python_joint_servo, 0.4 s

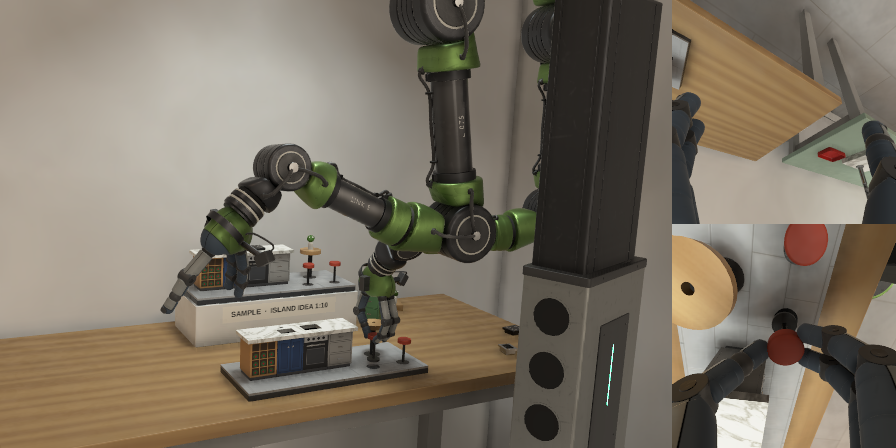R joints -59 -9 98 -37 -72 -110, 315 45 90, -1 0 -100, -100 9 1, 21, tips 0 -20 145, 12 19 146, -12 18 146. L joints 66 -17 131 -6 -69 -137, 262 541 273, 40 7 -91, -17 98 0, 126, tips 0 75 145, 12 -74 147, -12 -74 147. Torso joints 837. Base. Camera -629 1223 580, 66 -73 -17, -73 -68 4
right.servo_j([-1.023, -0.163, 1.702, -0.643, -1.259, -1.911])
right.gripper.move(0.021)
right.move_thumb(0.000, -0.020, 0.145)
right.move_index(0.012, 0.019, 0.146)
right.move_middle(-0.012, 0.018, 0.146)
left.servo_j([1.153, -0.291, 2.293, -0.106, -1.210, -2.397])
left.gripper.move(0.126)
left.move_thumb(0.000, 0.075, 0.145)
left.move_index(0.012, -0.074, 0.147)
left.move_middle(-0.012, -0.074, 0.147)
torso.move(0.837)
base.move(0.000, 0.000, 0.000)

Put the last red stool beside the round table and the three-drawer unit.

right.servo_j([-1.018, -0.158, 1.656, -0.639, -1.221, -1.889])
right.gripper.move(0.006)
right.move_thumb(0.000, -0.011, 0.141)
right.move_index(0.012, 0.012, 0.144)
right.move_middle(-0.012, 0.009, 0.143)
